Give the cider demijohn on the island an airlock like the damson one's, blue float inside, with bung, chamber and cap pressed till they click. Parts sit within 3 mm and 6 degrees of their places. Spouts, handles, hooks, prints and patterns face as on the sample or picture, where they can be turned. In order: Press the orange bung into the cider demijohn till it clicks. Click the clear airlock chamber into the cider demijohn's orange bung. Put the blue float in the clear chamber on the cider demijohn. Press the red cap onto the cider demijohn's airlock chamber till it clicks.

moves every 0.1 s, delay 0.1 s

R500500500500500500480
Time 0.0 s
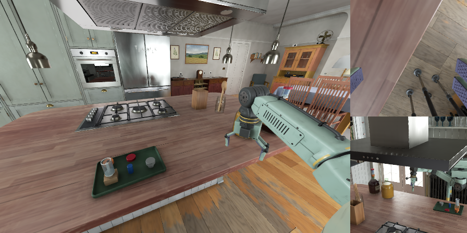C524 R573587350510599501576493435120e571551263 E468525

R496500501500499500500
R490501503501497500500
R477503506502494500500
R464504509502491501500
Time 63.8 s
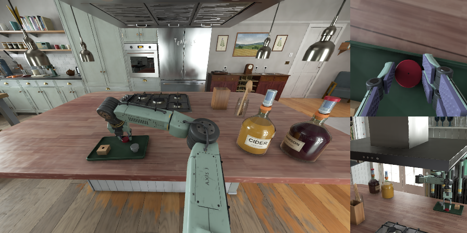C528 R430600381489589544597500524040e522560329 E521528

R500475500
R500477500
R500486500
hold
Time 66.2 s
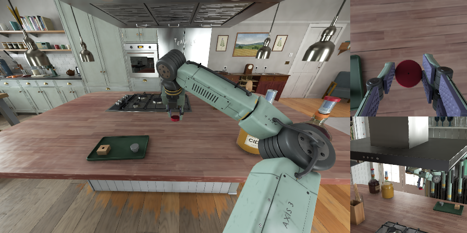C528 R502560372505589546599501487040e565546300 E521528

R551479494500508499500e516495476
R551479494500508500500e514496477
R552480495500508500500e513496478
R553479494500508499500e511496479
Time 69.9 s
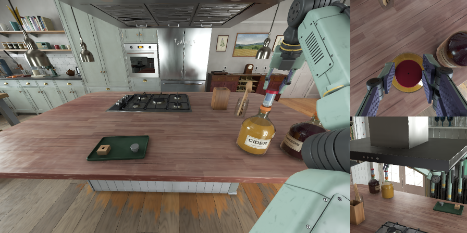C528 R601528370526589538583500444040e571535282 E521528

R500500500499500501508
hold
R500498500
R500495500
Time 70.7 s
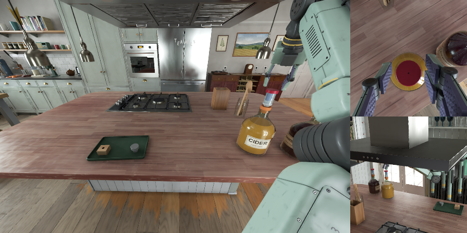C528 R601524371525589537583500444048e567532285 E521528

R502499504500500500460
R502501504500500500460
R501501504501500499463
R501500504
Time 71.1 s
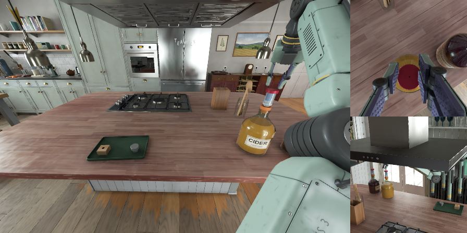C528 R602524372525589537583500444024e564531287 E521528

R501500503500500500500
R501502501
R500504501
R501507500
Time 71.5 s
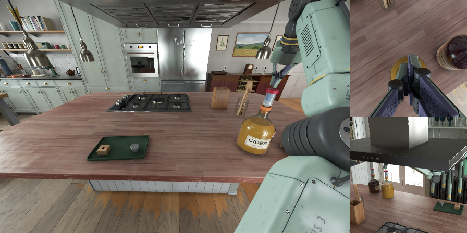C528 R602524373526589538583500444000e564531288 E521528

R501509501
R502511502
R503514503
R505520504
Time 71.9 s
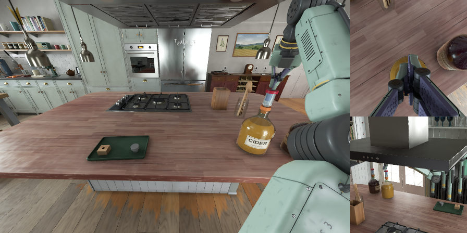C528 R602526374526589538583500444000e567533287 E521528

R506523505e511511495
R505519504e507507497
R504514503e503504499
R504512503
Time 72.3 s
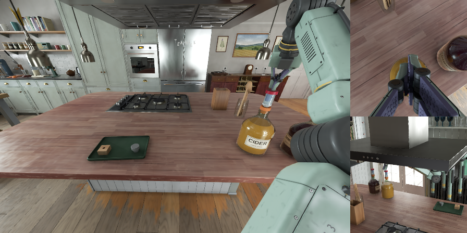C528 R603526374526588539583500444000e568534286 E521528

hold
R503512503
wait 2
R502508502
R501504501
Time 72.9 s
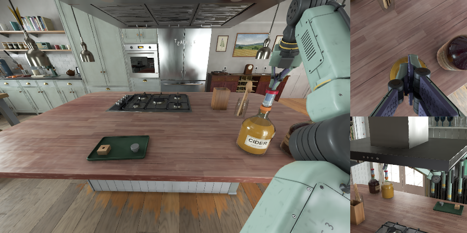C528 R602526374526589538583500444000e567533286 E521528

R501499500
R499494499500500500540
R496491494502500499540
R492491488505500497540
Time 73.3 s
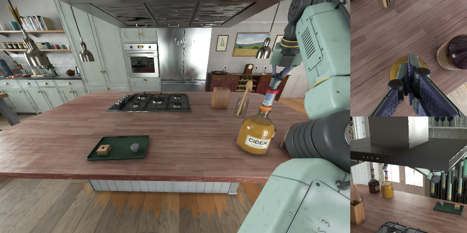C528 R602525373526589538583500444000e565532287 E521528

R486494477507500495540
R481498469507500495540e533512453
R479500466504500498540e523508460
R482502470500500501540
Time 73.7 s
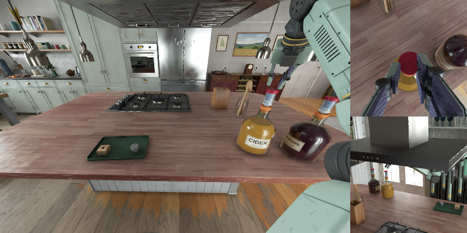C528 R597523365531584545583499444028e576535273 E521528

R487502480498499502533
R492501488497499502500
R496500494
hold
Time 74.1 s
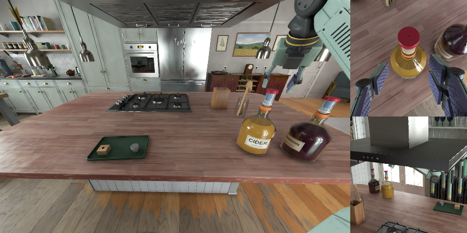C528 R591523355530584545583500444064e579536265 E521528

hold
hold
hold
hold
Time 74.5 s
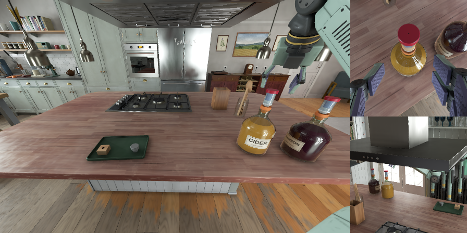C528 R591523355530585544583500444070e579536265 E521528

hold
hold
hold
hold
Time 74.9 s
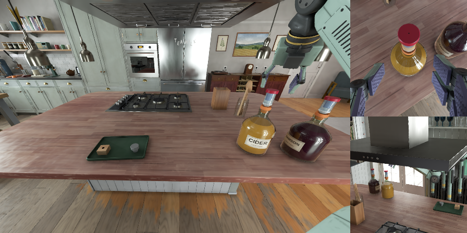C528 R591523355530585544583500444070e579536265 E521528

done
